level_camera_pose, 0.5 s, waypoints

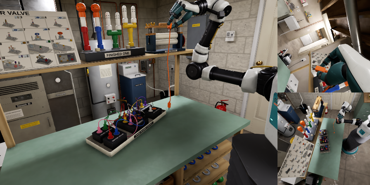R 147 -54 759, -75 66 8, -56 -56 -60, 3, tips 16 33 124, 16 58 125, 6 44 65, -10 42 58, -22 41 53. Base. Camera 547, -2 32 95, 100 6 0
R537487440425566508444444440003t500500500i500500500m500500500r500500500l500500500 B500500500

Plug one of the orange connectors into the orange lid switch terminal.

R524522424432573500447450431000t499507498i501492498r500500499l500500499
